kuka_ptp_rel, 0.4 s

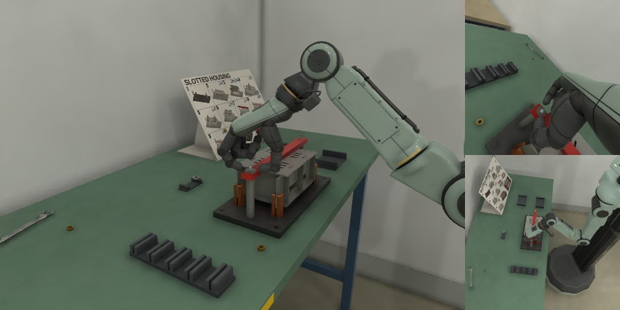R joints 29 -6 138 13 -94 -15, 456 -133 120, 5 -1 -100, 99 -14 5, 19, tips 23 29 129, 23 81 130, 8 53 86, -13 49 77. Torso joints 657. Base. Camera 427 523 390, 9 -94 -33, -100 -9 -2

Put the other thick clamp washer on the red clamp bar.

PTP_REL {A1 0.01, A2 2.79, A3 2.58, A4 0.15, A5 -5.24, A6 1.22}
GRIP(17.4)
SET_thumb({thumb_x -0.1, thumb_y 1.6, thumb_z -0.8})
SET_middle({middle_x 0.0, middle_y -0.3, middle_z 1.1})
SET_ring({ring_x 0.0, ring_y -0.3, ring_z 0.9})
